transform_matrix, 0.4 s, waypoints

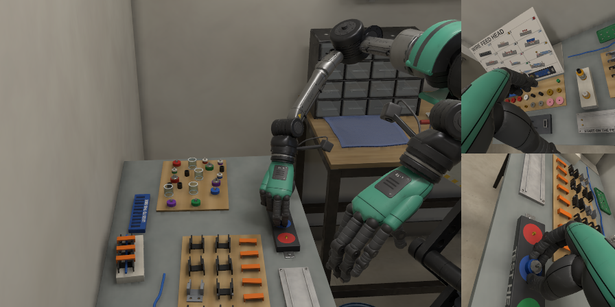R 400 -299 33, 0 0 -100, 65 76 0, 17, tips 14 31 124, 23 63 125, 6 63 125, -11 42 56, -22 42 51. L 564 192 322, 0 0 -100, -100 0 0, 96, tips 15 12 123, 21 -106 124, 4 -106 125, -13 -107 122, -28 -104 102. Base. Camera 1029 693 827, -39 -79 -47, -90 44 0
right matrix: -0.756 0.654 0.003 0.400 0.654 0.756 -0.001 -0.299 -0.003 0.001 -1.000 0.033; gripper: 0.017; thumb: 0.014 0.031 0.124; index: 0.023 0.063 0.125; middle: 0.006 0.063 0.125; ring: -0.011 0.042 0.056; little: -0.022 0.042 0.051
left matrix: -0.001 -1.000 -0.002 0.564 -1.000 0.001 -0.003 0.192 0.003 0.002 -1.000 0.322; gripper: 0.096; thumb: 0.015 0.012 0.123; index: 0.021 -0.106 0.124; middle: 0.004 -0.106 0.125; ring: -0.013 -0.107 0.122; little: -0.028 -0.104 0.102
base: 0.000 0.000 0.000

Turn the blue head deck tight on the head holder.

right matrix: -0.751 0.660 0.003 0.401 0.660 0.751 -0.001 -0.299 -0.003 0.001 -1.000 0.033; gripper: 0.004; thumb: 0.014 0.032 0.124; middle: 0.006 0.062 0.125; ring: -0.011 0.043 0.056
left matrix: -0.001 -1.000 -0.002 0.564 -1.000 0.001 -0.002 0.192 0.002 0.002 -1.000 0.321
